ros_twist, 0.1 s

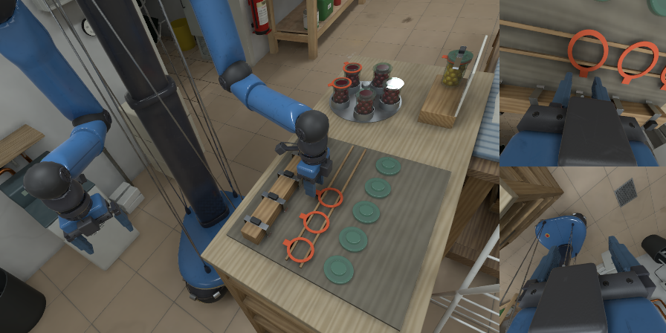R 315 -288 135, 0 0 -100, 0 -100 0, 94. L 459 245 43, 0 0 -100, 41 -91 0, 40. Base. Camera 871 -75 719, -65 23 -73, 51 84 -19

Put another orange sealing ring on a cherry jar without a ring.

right_twist: {linear: {x: 0.000, y: 0.000, z: 0.000}, angular: {x: 0.00, y: 0.00, z: 0.00}}
right_gripper: {position: 0.094}
left_twist: {linear: {x: 0.005, y: -0.001, z: -0.008}, angular: {x: 0.00, y: 0.00, z: 0.00}}
left_gripper: {position: 0.040}
cmd_vel: {linear: {x: 0.000, y: 0.000}, angular: {z: 0.00}}
